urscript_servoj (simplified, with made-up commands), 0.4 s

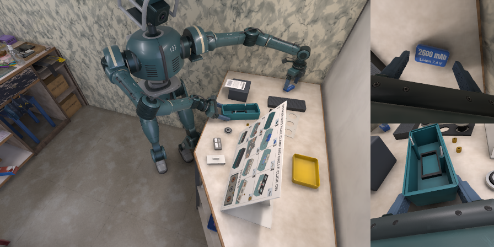R joints 80 -11 -121 97 -2 -42 -79, 328 268 18, 36 81 -46, 91 -41 0, 80. L joints 50 85 -60 47 95 -80 -28, 308 737 38, 1 -1 -100, -19 98 -1, 88. Torso joints 341. Base. Camera 987 -227 830, -63 23 -74, 40 91 -6
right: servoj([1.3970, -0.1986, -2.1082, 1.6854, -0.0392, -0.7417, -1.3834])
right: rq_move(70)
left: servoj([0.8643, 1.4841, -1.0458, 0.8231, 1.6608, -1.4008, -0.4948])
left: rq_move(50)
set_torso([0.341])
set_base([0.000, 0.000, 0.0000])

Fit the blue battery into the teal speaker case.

right: servoj([1.3920, -0.1966, -2.1086, 1.6814, -0.0478, -0.7406, -1.3812])
right: rq_move(93)
left: servoj([0.8292, 1.4733, -1.0596, 0.8162, 1.6889, -1.3597, -0.5070])
left: rq_move(76)
